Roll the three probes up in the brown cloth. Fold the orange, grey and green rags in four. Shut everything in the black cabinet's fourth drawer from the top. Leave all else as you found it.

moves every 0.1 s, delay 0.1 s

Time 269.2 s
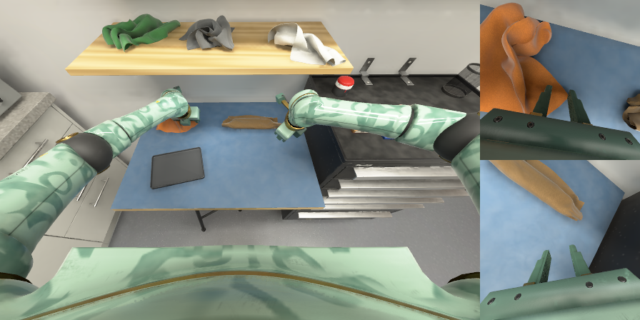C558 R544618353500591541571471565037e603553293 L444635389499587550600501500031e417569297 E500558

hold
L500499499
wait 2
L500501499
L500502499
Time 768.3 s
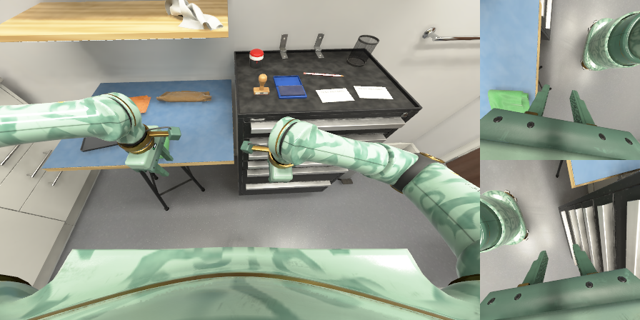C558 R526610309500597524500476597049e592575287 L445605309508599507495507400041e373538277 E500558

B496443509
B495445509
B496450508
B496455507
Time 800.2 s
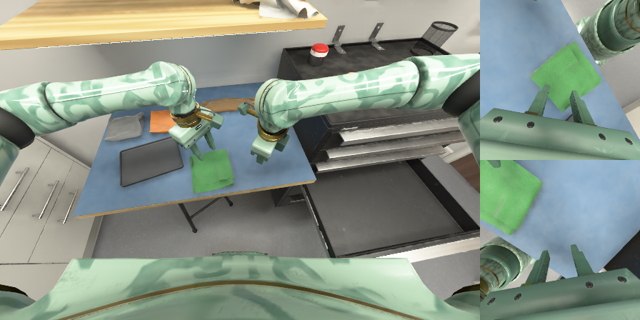C558 R518601317500599514550488586042e589532302 L475601319515598491438502421041e400545296 E500558

R488502493498515502500 L507502508499511500500
R487503493498515502500 L508502508499511500500
R486504493498515502500 L508503507499512501500
R485503494498515502500 L508504506499512501500
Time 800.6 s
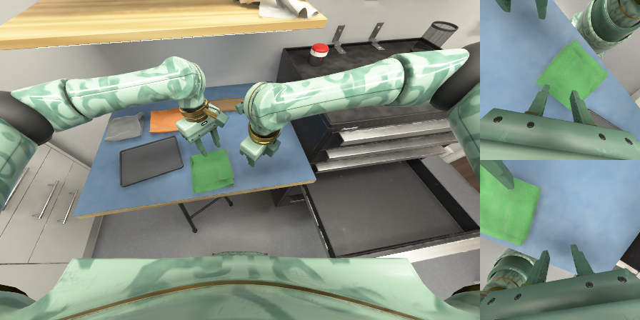C558 R513602314500599511568492573042e583531304 L478602323513598486426500433041e406546299 E500558

R484503494498515502500 L507504507499511501500
R483504494498515502500 L507504507499512501500
R483505495498514503500 L508505506499512501500
R482506494498514504500 L509506506500513502500
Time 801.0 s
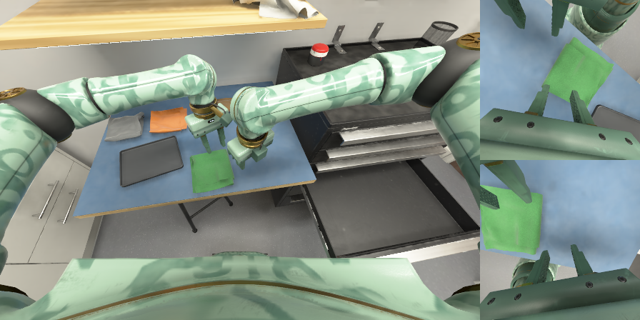C558 R506604312499600508583496556042e576531305 L481604326508598482415498447041e413547301 E500558

R481507494498515504500 L509506506500513502500
R479508494498515505500 L509507506500513502500
R479508495499514505500 L508508506500512502500
R482506496499511504500 L507507505500510502500
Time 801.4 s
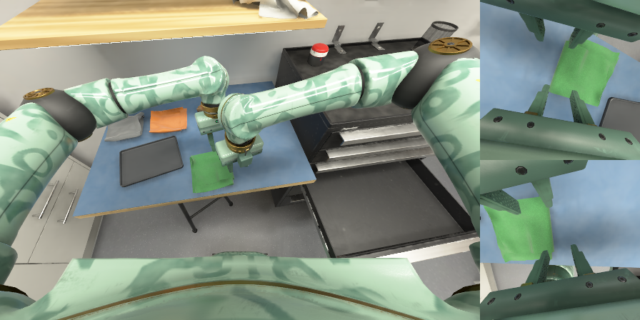C558 R498607310495600506593503536042e570533306 L485607329502598480407495465041e421549304 E500558

R487505497499508502500 L505505503500508501500
R493502498499504501500 L503503501
R497500499500502501500 L501501500500501500500
hold
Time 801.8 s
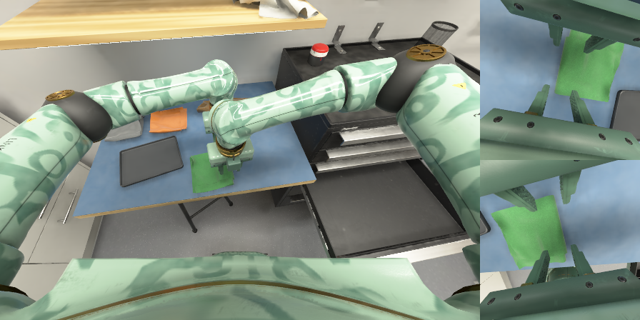C558 R492609309492600505597506524042e566535307 L487609330498598480403493476041e426551304 E500558

hold
R500502498500499500497 L499501499
R500505497 L498504498
R500508497500499501500 L498507497500500501500
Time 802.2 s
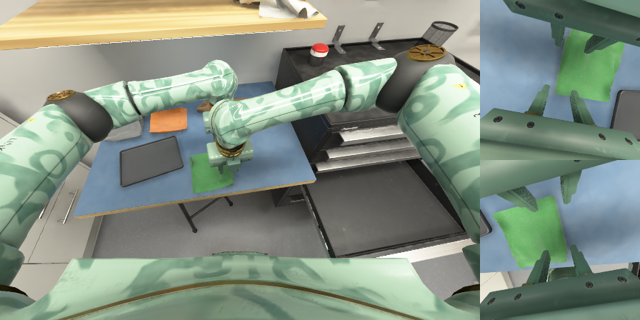C558 R492609309492600505597507524039e566535307 L487609330498598480403493476041e426551304 E500558

R500509497 L499509498
R500510498500500501500 L500510499
R500511499 L500510499
R500509500 L500509499
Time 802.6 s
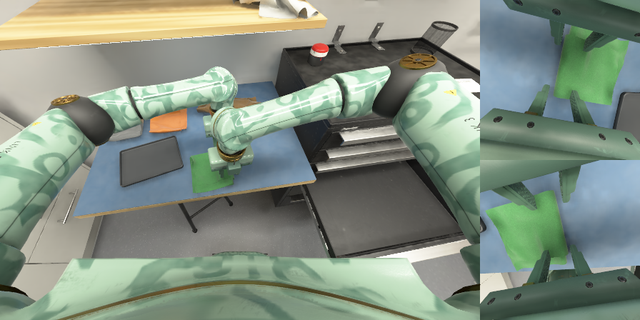C558 R492613308490599505597508525039e566538307 L486613330497598479403492476041e426553304 E500558

R500506500 L500506499
L500503500
R500501499
hold
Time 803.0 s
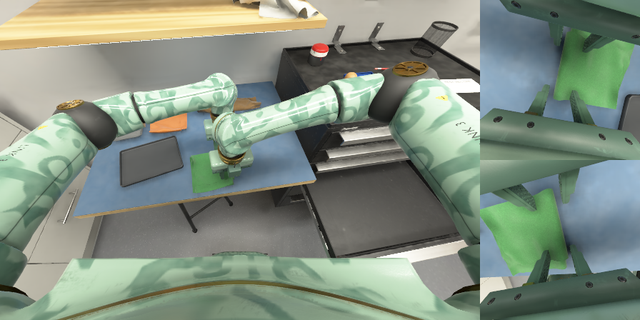C558 R492616308490599505597508525039e566540306 L486616330497598479403492476041e427555303 E500558

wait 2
L500500499
R500500500
R500501500 L500501499
R500502499 L500502500
R500502499 L500502500
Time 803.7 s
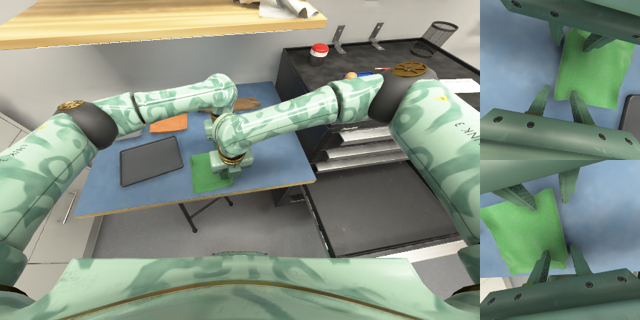C558 R492617308490599505597508524039e566541306 L486617330497598480403492476041e427555303 E500558

L500501499
R500501499 L500502499
R500502499
L500501499
hold
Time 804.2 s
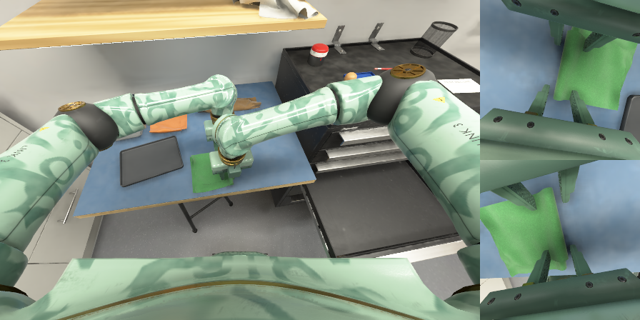C558 R492617308490599505597508524039e566541306 L486617330497598480403492476040e427556303 E500558

hold
R500501500
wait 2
R499501499500500500495 L500501499500501501493
R498501499500500501500 L498501499499501502500
R498501499500501502495 L497502498499500503489
R497501499 L496501498
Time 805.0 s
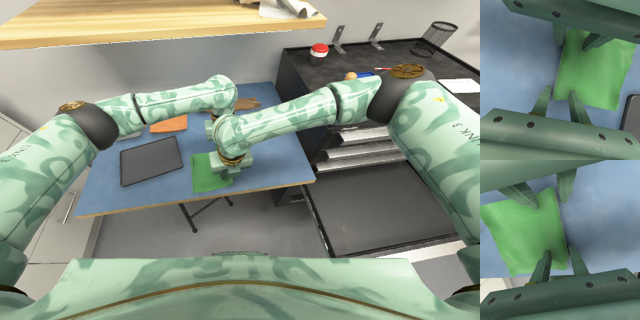C558 R492617308490599505597509524034e566541306 L486617330496598480403491476034e427555303 E500558

R497502499500500501495 L495502498499500502494
R496501499 L495502498
R497501499500500501495 L496501498500501501495
R496501499 L495502498
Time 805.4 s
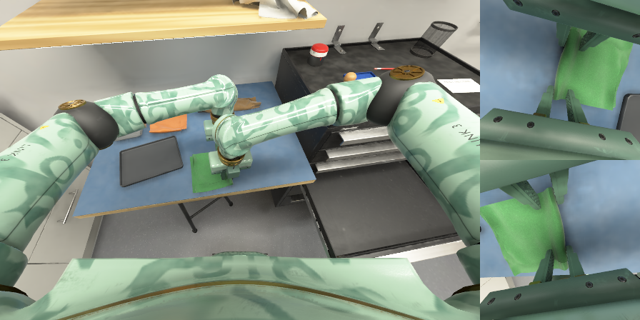C558 R491617307488599505597511524025e566542306 L485617329494598479403489476025e427555304 E500558

R497501498500500501495 L496501499499500502495
R497501498 L496502499
R498501499499500501497 L497501499500500501496
R497501499 L496502499500500501500
